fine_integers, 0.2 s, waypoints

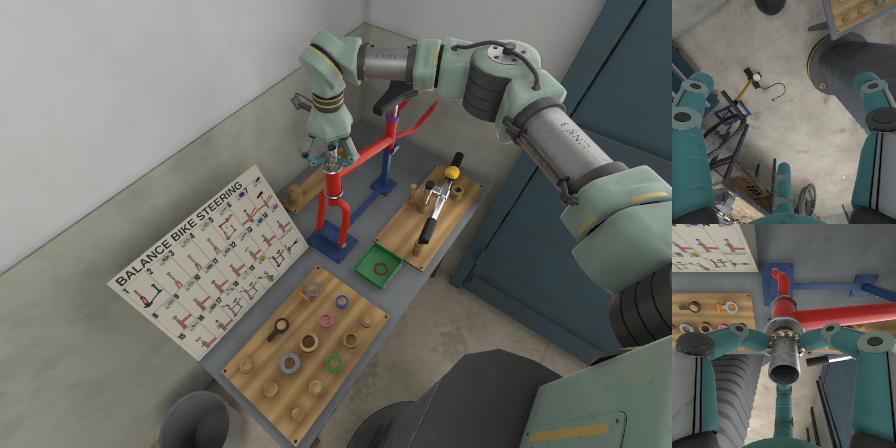R 588 -403 333, 0 0 -100, -56 -83 0, 35, tips 0 -25 133, 23 13 133, -22 13 133. L 408 349 594, 0 0 -100, 0 -100 0, 142, tips 0 82 147, 71 -41 147, -71 -41 147. Base. Camera 246 47 897, 34 -45 -82, -82 -57 -3
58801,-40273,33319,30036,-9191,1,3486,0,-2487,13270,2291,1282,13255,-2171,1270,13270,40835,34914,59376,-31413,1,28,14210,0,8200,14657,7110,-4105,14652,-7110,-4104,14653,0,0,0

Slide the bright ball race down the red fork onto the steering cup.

58869,-40321,32581,30031,-9195,3,2002,0,-992,12368,174,92,11754,-88,255,11868,40849,34914,59369,-31406,1,21,14210,0,8202,14656,7110,-4105,14652,-7111,-4104,14652,-11,-5,-1
